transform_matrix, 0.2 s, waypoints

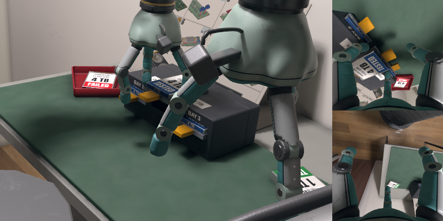R 381 40 216, 0 0 -100, 0 100 0, 142, tips 0 -82 147, 71 41 147, -71 41 147. L 418 455 107, 0 0 -100, -93 -37 0, 92, tips 0 54 147, 47 -27 146, -47 -27 147. Camera 168 -309 448, 31 85 -43, 95 -31 9
right matrix: -1.000 0.001 -0.002 0.381 0.001 1.000 -0.002 0.040 0.002 -0.002 -1.000 0.216; gripper: 0.142; thumb: 0.000 -0.082 0.147; index: 0.071 0.041 0.147; middle: -0.071 0.041 0.147
left matrix: 0.367 -0.930 0.004 0.418 -0.930 -0.367 -0.001 0.455 0.002 -0.003 -1.000 0.107; gripper: 0.092; thumb: 0.000 0.054 0.147; index: 0.047 -0.027 0.146; middle: -0.047 -0.027 0.147

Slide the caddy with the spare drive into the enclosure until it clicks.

right matrix: -1.000 0.000 -0.001 0.381 0.000 1.000 -0.001 0.040 0.001 -0.001 -1.000 0.216
left matrix: 0.369 -0.930 0.001 0.418 -0.930 -0.369 -0.001 0.454 0.002 -0.001 -1.000 0.103; gripper: 0.093; index: 0.046 -0.027 0.146; middle: -0.047 -0.027 0.146
